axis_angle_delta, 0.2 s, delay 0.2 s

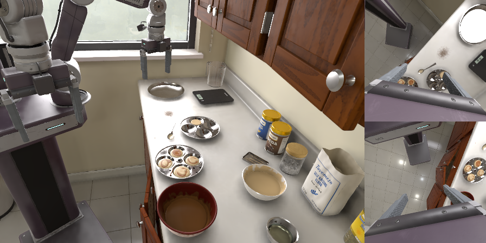R 404 46 332, 0 0 -100, 0 100 0, 110. L 171 522 279, 0 0 -100, 0 100 0, 110. Camera 928 -41 652, -60 58 -55, 67 74 5

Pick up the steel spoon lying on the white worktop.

right position: 0.0 0.0 -0.6
left position: 0.0 0.0 -0.7
